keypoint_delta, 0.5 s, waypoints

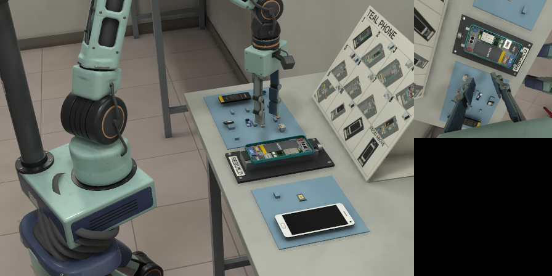R 113 770 1304, 2 100 0, -66 1 -75, 46. Base. Camera 862, -3 54 84, 100 5 0

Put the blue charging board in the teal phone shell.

R455540590452500518542500485 B500500500
